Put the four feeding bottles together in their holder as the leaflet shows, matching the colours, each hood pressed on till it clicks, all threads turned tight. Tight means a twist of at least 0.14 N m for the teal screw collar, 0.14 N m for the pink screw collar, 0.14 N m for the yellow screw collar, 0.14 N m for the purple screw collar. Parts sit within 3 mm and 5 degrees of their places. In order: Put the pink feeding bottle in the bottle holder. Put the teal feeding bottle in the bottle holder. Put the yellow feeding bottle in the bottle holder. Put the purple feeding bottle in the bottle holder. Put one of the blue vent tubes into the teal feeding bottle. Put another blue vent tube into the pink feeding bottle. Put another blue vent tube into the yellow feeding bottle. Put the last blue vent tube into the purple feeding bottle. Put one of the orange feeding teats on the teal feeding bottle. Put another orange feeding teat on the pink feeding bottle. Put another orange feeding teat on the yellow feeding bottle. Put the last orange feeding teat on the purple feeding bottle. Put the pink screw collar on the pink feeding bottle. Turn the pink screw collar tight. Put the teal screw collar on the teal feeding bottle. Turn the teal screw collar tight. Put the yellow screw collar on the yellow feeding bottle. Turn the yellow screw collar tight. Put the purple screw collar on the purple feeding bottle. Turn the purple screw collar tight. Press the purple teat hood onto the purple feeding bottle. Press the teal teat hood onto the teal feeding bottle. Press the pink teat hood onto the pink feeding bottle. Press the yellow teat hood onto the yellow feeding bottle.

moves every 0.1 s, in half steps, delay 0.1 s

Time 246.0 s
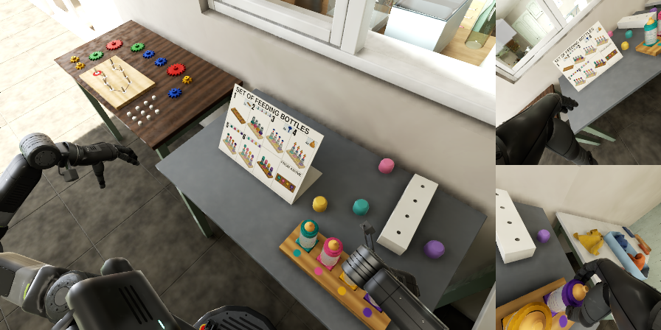C554 R571705294500600500599500484046t515515624i524576625m506576625r490543556l478542551e576641228 L383669373500600500427501431096t515512623i521394624m504394625r487393622l472396602e317653306

R501508499500418500500t500498500i500502500m500502500
R500506500501400501500t500498500i500502500m500502500
R499504499501392501500t500494500i500506500m500507500r500499502l500499501
R500502500501390499500t500496500r500498504l500499503
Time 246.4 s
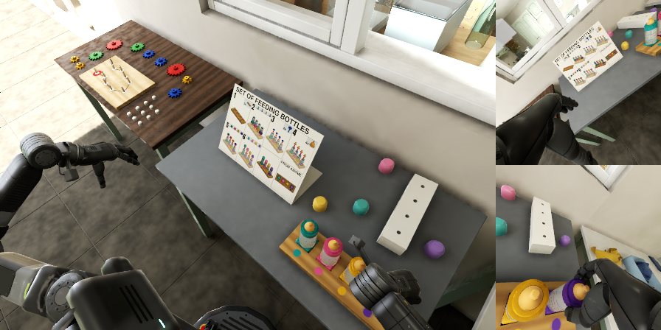C554 R571706294499600499595501531051t516513624i524579625m506578625r490543556l478542551e575647213 L383669374500600500427500431096t515512623i521394624m504394625r487393622l472396602e317653306

R501502501501396499500r500499503l501498506
R501502501503402500500r500499506l501499503
R501502501501406501500t500501500m501500500l500500502
R504502501501406501500r500500504l500500502
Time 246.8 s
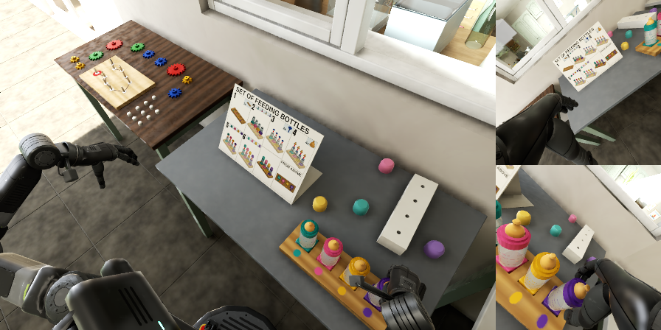C554 R570706294500600499552501586060t516509624i524584625m506584625r490541560l478540555e569655195 L383668373500600500427501431096t515512623i521394624m504394625r487393622l472396602e317653305

R503502503501408501500r500500502
R503502503501408501500r500500502
R501502501501406501500l501500502
R501502501501402501500
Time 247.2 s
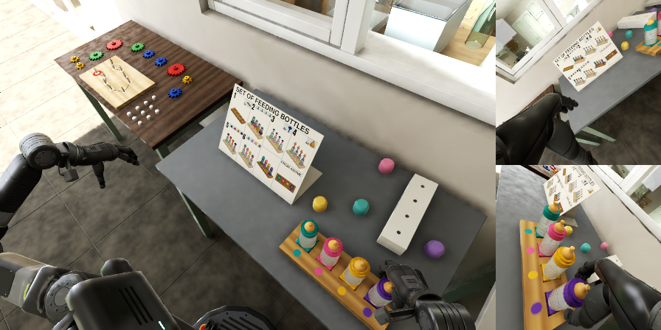C554 R571706294500600499492501600059t516510624i524584625m507584625r490541565l478540557e568655193 L383668373500600500427501431096t515512623i521394624m504394625r487393622l472396602e317653306

R500504503501394501500r500500501
R500502503500388500500l500499501e531466583
R500502503500386500500
R500502503500386500500e522462603 Le501496501
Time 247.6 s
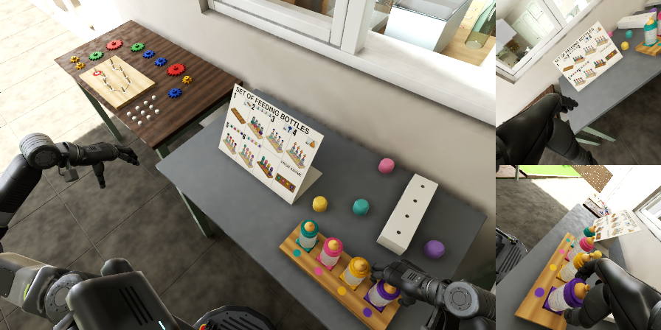C554 R571706294500600500429501570059t516510624i524584625m507584625r490541566l479540559e573651205 L383668373500600500427501431096t515512623i521394624m504394625r487393622l472396602e317653305

R500504503500388500500
R501502501500388500500e508470603 Le503500503
R500504500500386500500
R501502501499386499500
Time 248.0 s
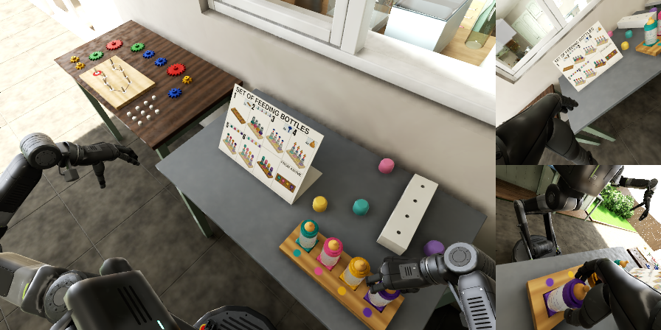C554 R571706294500600501400500501059t516510624i524584625m507584625r490541566l478539560e577645225 L383669374500600500427500431096t515512623i521394624m504394625r487393622l472396602e317652305

R500502500499386499500e492482579
R501504499499396499500e489472565
R501502499499408499500
R501502501499436499500
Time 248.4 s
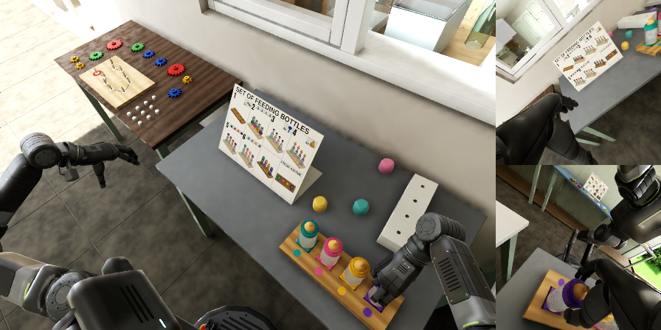C554 R571706294500600501426500432059t516510624i524584625m507584625r490541566l478539560e576641241 L383669374500600500427500431096t515512623i521394624m504394625r487393622l472396602e317652305

R500504500499468499500
hold
hold
hold
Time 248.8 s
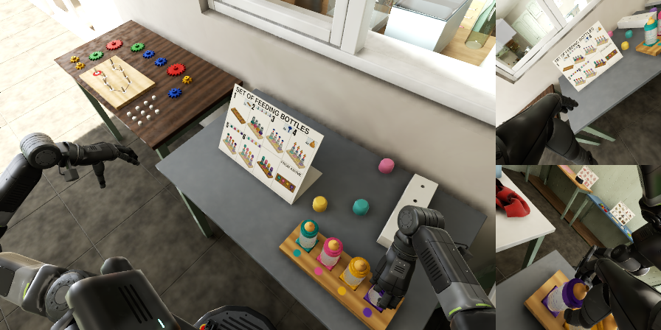C554 R571706294500600500449500414059t516510624i524584625m507584625r490541566l478539560e575640245 L383669374500600500427500431096t515512623i521394624m504394625r487393622l472396602e317652305

Rt499504500i500496500m500497500
Rt499505500i500495500m500495500
Rt500505500i500495500m500495500
Rt500504500i500495500m500495500
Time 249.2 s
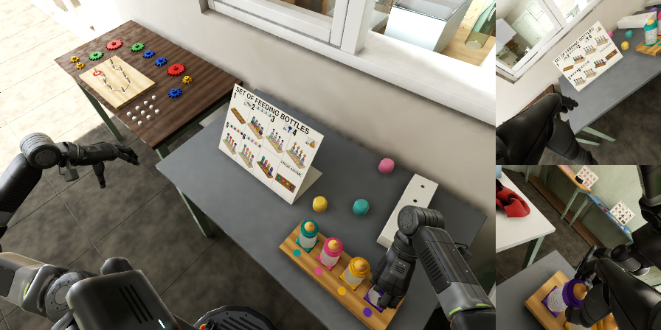C554 R571706294500600500449500414052t515513624i524580625m507581625r490541566l478539560e575640245 L383669374500600500427500431096t515512623i521394624m504394625r487393622l472396602e317652305

Rt500504500i500495500m500495500
R501502499500504500500t500499500i500499500m500495500
R501502499500526500500t500503500i500499500m500499500
R503502500500552500500t501513499i499495500m500496499r500500498l501500498e503500477
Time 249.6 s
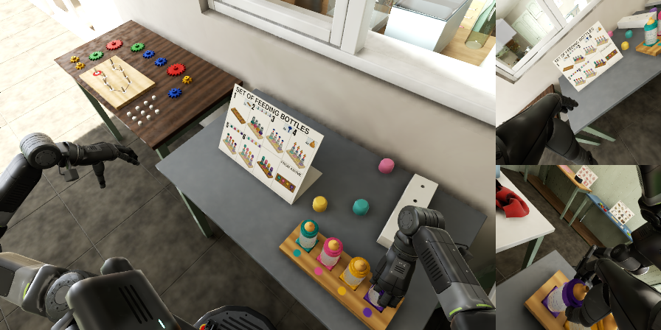C554 R570706294500600500447500415049t515513624i524577625m507576626r490541566l478539560e575640245 L383669374500600500427500431096t515512623i521394624m504394625r487393622l472396602e317652305

R503504500500582500500t502522497i499491499m499493498r500500497
R500504500500600500500t502522496i499489498m499490497l501501497
R501504499501608501500t502522496i499487498m499488497r500500497e506508428
R501504499501610501500r500500497l501501498
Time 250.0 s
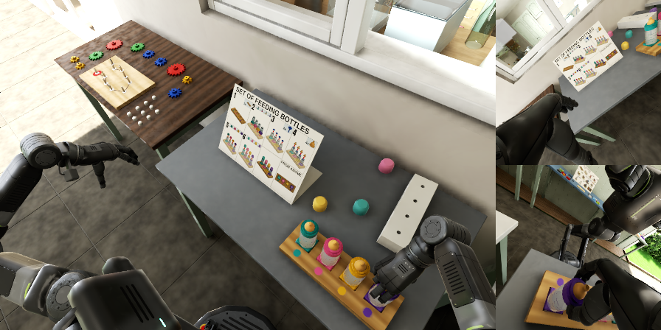C554 R571706294501600500410500457045t514517624i524577625m506577625r490541563l479540557e576642238 L383669374500600500427500431096t515512623i521394624m504394625r487393622l472396602e317653305

R501502499501612499500t503522495l500500498
R500504500500612500500m500489497r500500497l500500498
R500504500501612501500
R500504500501612501500r500501497l500501498
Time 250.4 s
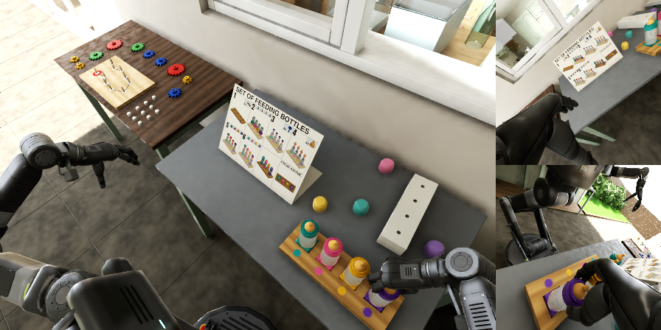C554 R571706294500600499405501531045t514516624i524576626m506576625r490540560l479540554e576645220 L383669374500600500427500431096t515512623i521394624m504394625r487393622l472396602e317652305

R500504500501612499500
R500504500501610499500
R500504500501604499500r500501498l500501498
R500504500501598499500
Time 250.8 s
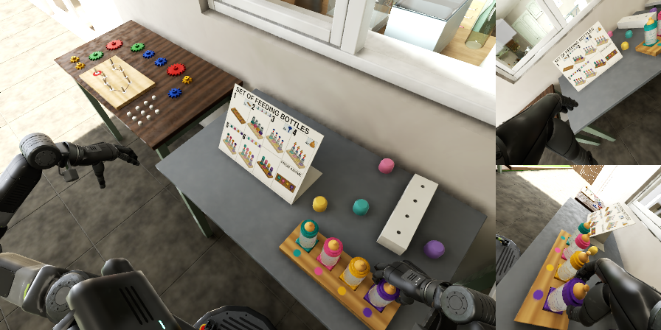C554 R571706294500600500453500588045t514517624i524576626m506576625r490541558l478541553e571652201 L383669373500600500427500431096t515512623i521394624m504394625r487393622l472396602e317652305

R500504503500594500500e478522462
R500504503500590500500
R501504501499590499500
R501504501500592497500
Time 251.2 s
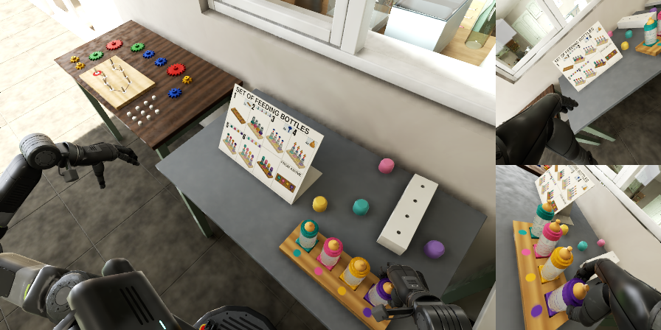C554 R571706294499600500514500599045t514517624i524576626m506576625r490542556l478542551e567657192 L383669373500600500427500431096t515512623i521394624m504394625r487393622l472396602e317653305

R501504501500594497500
R500504503499596499500
R500504503499602499500e535460584
R500504503497608497500e538448607 Le501502504
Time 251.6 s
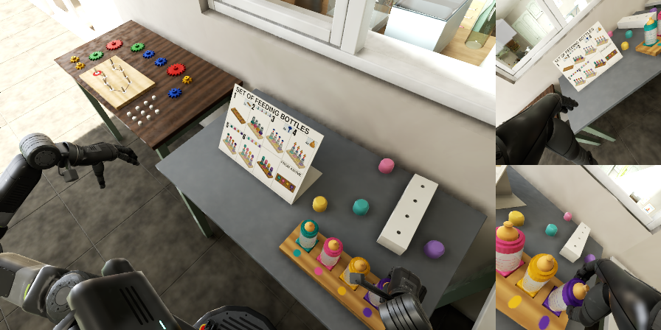C554 R571706294499600501571500571045t514517624i524576626m506576625r490542556l478542551e569654196 L383668373500600500427501431096t515512623i521394624m504394625r487393622l472396602e317653305

R501504501497610497500e530442624
R501504501497604497500
R501504501496592499500
R501502501497564500500e502472575
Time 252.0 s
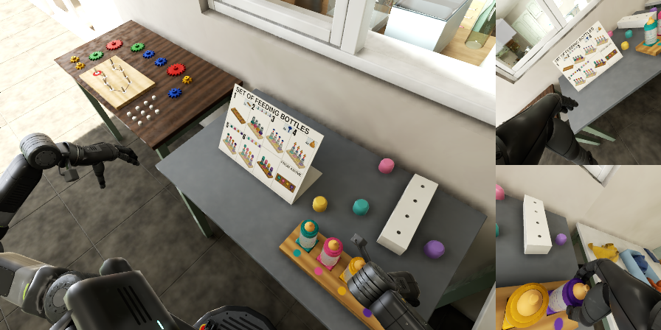C554 R571706294500600501600500506045t514517624i524576626m506576625r490542556l478542551e576645218 L383669374500600500427500431096t515512623i521394624m504394625r487393622l472396602e317653306

R501502501497530500500 Le501498501
R501502501499508499500
hold
hold
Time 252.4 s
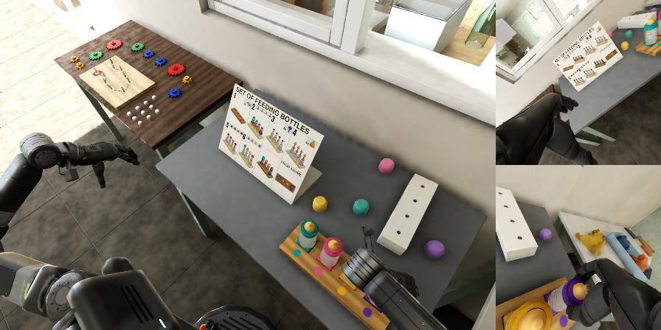C554 R571706294500600501599500486045t514517624i524576626m506576625r490542556l478542551e576642227 L383669374500600500427500431096t515512623i521394624m504394625r487393622l472396602e317653306

hold
hold
R501504501
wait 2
Rt503516497i499491498m500492498r500501500
R501504501499496501500t501505500i500497500m500498500
R501504501499476501500t500499500i500501500m500501500r500499500
R501504501500448500500t500499500i500502500m500502500r500499500
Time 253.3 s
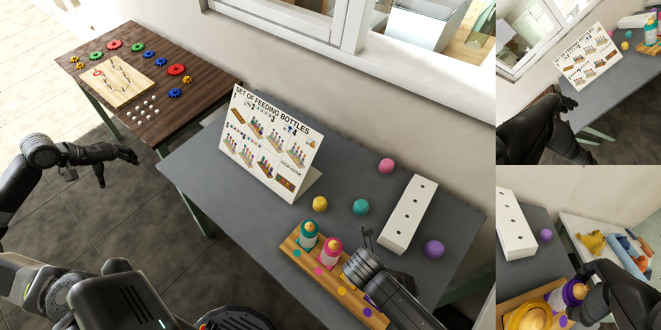C554 R571706294500600500599500488046t515515624i524577626m506576625r490543556l478542551e577642227 L383669374500600500427500431096t515512623i521394624m504394625r487393622l472396602e317653306

R501504501500420500500t500499500i500502500m500502500
R501504499501400501500t500498500i500502500m500502500
R501504499501392501500t500495500i500506500m500506500r500500502l500499501
R501504499503390500500r500500504l500498504
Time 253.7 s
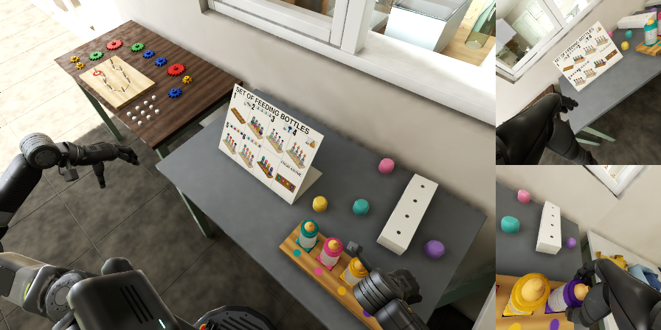C554 R571707294499600499590501543051t515513624i524580626m506579625r490542556l478542551e575647213 L383669374500600500427500431096t515512623i521394624m504394625r487393622l472396602e317653305

R501502501501396499500t500497500r500499503l501497504
R501502501501402499500r500499506l501499505
R500502503501408501500
R503504503501408501500r500500504l500500503
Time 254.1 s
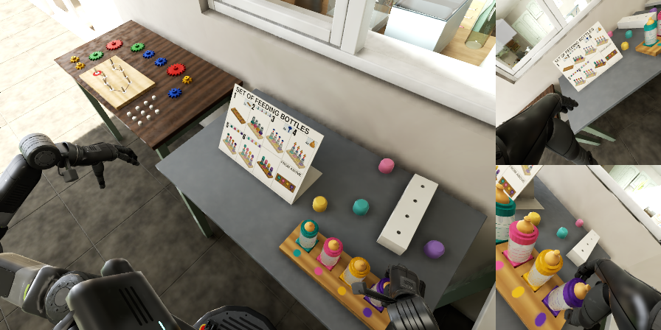C554 R570707294501600499541501591060t515509624i524584626m506584625r490540562l479539556e569655195 L383668373500600500427501431096t515512623i521394624m504394625r487393622l472396602e317653305

R503502503501410501500
R503502503501408501500r500500502l500500502
R501502501501406501500
R501504501500402500500
